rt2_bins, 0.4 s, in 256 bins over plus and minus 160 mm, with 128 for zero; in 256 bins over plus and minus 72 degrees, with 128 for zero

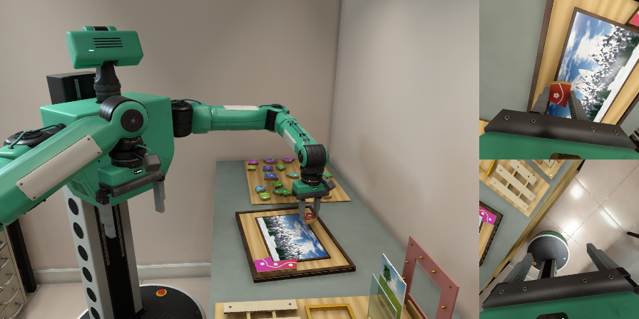R 448 -225 293, 0 -1 -100, 0 -100 1, 110. L 562 350 72, 0 0 -100, -63 -78 0, 38. Base. Camera 981 -581 638, -57 75 -35, 80 60 -1

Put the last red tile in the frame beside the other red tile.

0 128 128 128 128 128 128 0 150 79 128 128 129 180 190 128 128 128
